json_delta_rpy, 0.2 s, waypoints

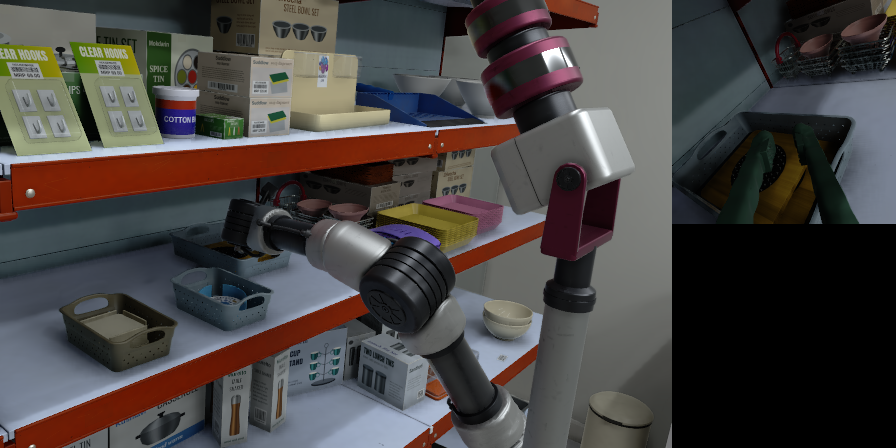R 673 -26 1318, 62 -72 -30, -78 -59 -19, 18. Camera -253 906 1691, 59 -77 -26, -78 -62 8

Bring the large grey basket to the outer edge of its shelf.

{"arm": {"position": {"x": -11.8, "y": -3.7, "z": -3.6}, "rotation": {"roll": 1.6, "pitch": -1.2, "yaw": -9.5}}}
